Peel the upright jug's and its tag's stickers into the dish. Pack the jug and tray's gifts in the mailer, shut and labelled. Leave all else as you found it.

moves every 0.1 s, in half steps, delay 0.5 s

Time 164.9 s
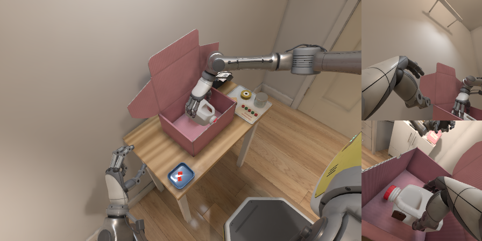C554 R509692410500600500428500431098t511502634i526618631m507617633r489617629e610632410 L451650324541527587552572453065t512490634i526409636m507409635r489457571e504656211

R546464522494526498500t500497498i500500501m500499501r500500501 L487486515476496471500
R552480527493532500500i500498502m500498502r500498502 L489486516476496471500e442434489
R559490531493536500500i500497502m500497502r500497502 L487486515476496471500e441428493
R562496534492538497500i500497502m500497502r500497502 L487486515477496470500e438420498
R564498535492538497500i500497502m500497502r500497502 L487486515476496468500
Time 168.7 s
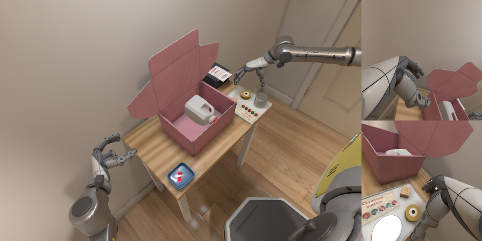C554 R571692442495598483404500528104t508486632i525616633m507617634r487581626e675631402 L442644333556534575580500440065t512490634i526409636m507409635r489457571e473617203

R501500498t501505501i500495501m500498500
R500522497t501508501i500492501m500495500
R500546497t502511501i500489501m500492500
R500556497t502511500i501490500m500490500
R500552497t501504500i501496500m500489500
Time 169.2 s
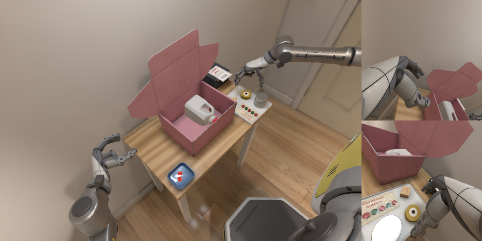C554 R571692442495598483404500528104t509490633i525613634m507613635r489543575e675631402 L442644333556534575580500440065t512490634i526409636m507409635r489457571e473617203

R501542496501500498500t501504500i500496500m500495500
R501530496t500502500i500496500m500495500
R500522497t500505500i500499500m501500500
R501522498t501509500i500498500m500497500r500501498
R502516497t500501500r499500500
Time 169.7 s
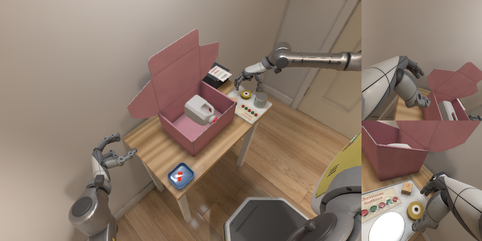C554 R571702442495598483404500528080t511504634i526599636m507601635r490543571e672636400 L442644333556534575580500440065t512490634i526409636m507409635r489457571e473617203

hold
Rr500500501
hold
Rt500501500i500499500m500499500
Rt501505500i500496500m500495500
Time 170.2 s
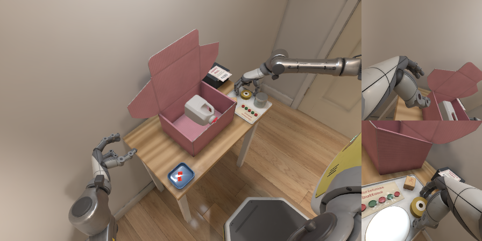C554 R571709441496598483404501528070t512510634i526596636m507597635r489544570e670639399 L442644333556534575580500440065t512490634i526409636m507409635r489457571e473617203

Ri500496500
Rt501505500i500496500m500495500
Rt501505500i500495500m500495500
Ri500495500m500495500
Rt501504500i500495500m500495500
Rt501504500i500495500m500495500
Ri500495500m500495500
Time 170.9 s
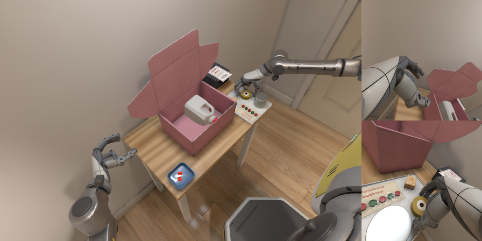C554 R571709441496599483404501528065t512511634i526592636m507592635r489544571e670639399 L442644333556534575580500440065t512490634i526409636m507409635r489457571e473617203

Rt501503500i500495500m500495500
Rt501503500i500495500m500495500
Rt501504500i500495500m500498500
Rt500499500i500495500m500500499
Rt500501500i500499500m500499500
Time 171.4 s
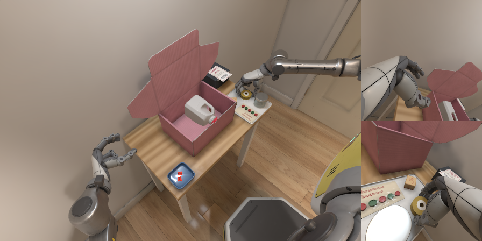C554 R571709441496599483404501528051t513517634i526585636m507584635r489544571e670639399 L442644333556534575580500440065t512490634i526409636m507409635r489457571e473617203

Rt500507499i500497499m500495499r500500499
Rt501515498i499495499m500492499r500500497
Rt501519497i499492498m500491497
Rt501517497r500500497
Rt501517497i499491498m500490497r500500497
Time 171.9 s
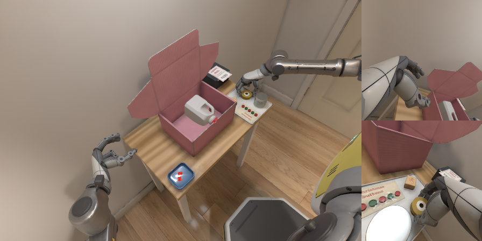C554 R571709441496599483404501528046t513518634i526579636m507581635r489544571e670639399 L442644333556534575580500440065t512490634i526409636m507409635r489457571e473617203

Rt501517497r500500497
Rt501517497i499492499r500500497
R500496500t501517497r500501497
R500486500t501518497r500501497
R500470497t501518497r500501497
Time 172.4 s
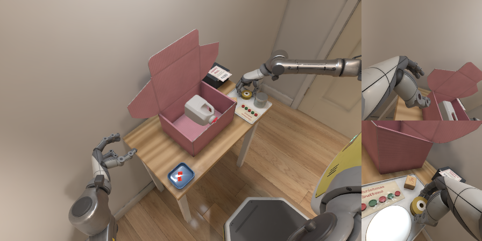C554 R571709441496599483404501528042t514520634i526578635m507580635r489544568e670639399 L442644333556534575580500440065t512490634i526409636m507409635r489457571e473617203

R490438490t501518497
R478410482500502500500t501517497r500501498
R469394478t501517497
R466394476499502502500t501517497r499502499
R464396475499504502500t501517497
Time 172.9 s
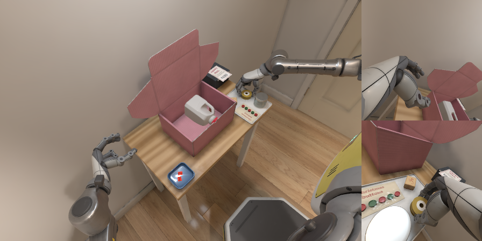C554 R571708441496599483404500528042t514520634i525578635m507580635r489545563e671638399 L442644333556534575580500440065t512490634i526409636m507409635r489457571e473617203

R461402472t501517497
R452418467500504500500t501517497
R443436460500504500500t501517497
R430458451498506499500t501517497
R418474443499508502500t501517497
